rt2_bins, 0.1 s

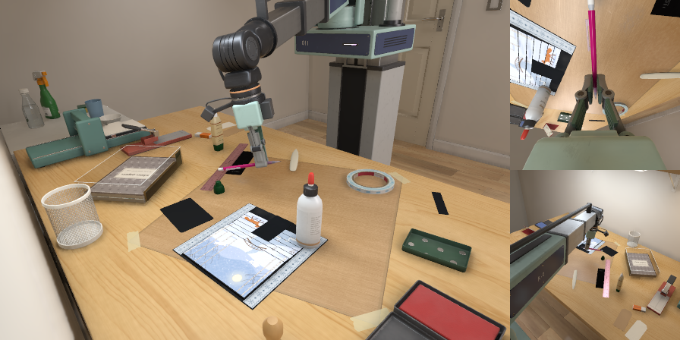R 738 330 92, -10 13 -99, -76 -65 -1, 6. Camera 1151 822 382, -56 -70 -44, -76 64 -5

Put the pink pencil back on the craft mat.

0 117 123 121 125 124 156 254
